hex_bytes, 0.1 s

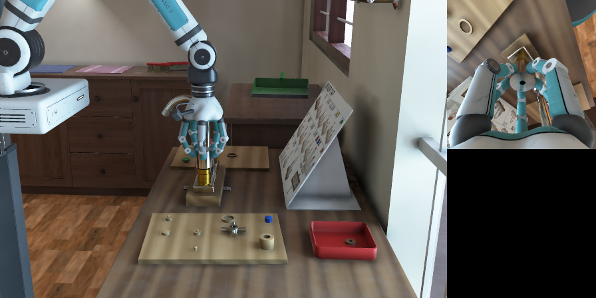R -51 415 1303, 1 100 0, 6 0 100, 39, tips 0 -26 147, 27 -8 146, 17 24 146, -16 23 146, -25 -8 146. Base. Camera 1352, 0 30 95, 100 0 0

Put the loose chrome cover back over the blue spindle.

7FC7F882D800800800D81800800800800800800800800800800800800800800800800800800
